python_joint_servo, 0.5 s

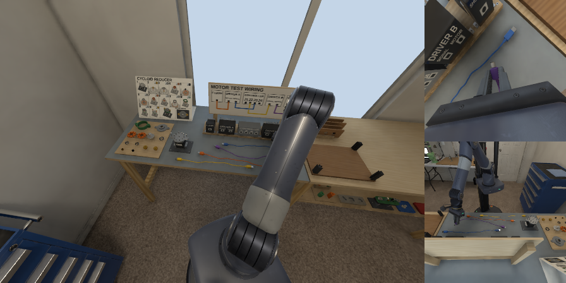R joints 49 54 80 -6 24 14, 435 -450 72, 22 -32 -92, -85 -53 -2, 17. Torso joints 538. Base. Camera 15 126 762, 64 -23 -74, -33 -94 0
arm.servo_j([0.859, 0.941, 1.389, -0.108, 0.417, 0.246])
arm.gripper.move(0.017)
torso.move(0.538)
base.move(0.000, 0.000, 0.000)

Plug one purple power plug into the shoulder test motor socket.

arm.servo_j([0.998, 1.105, 1.024, 0.241, 0.654, -0.524])
arm.gripper.move(0.000)
